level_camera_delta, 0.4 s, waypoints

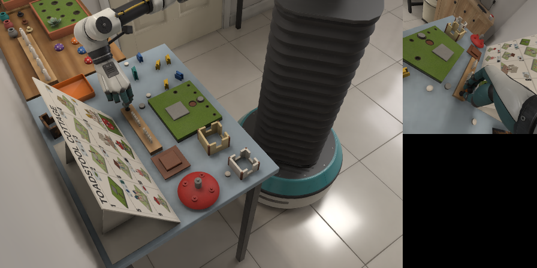R -249 821 747, 1 100 0, 55 0 -83, 6, tips 15 35 124, 24 54 126, 6 57 125, -10 40 60, -21 40 55. Base. Camera 1684, -2 80 60, 100 2 0

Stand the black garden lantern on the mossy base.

R502471501500499501494t501512497i498494498m500494498r500501497l500501497 B500500500
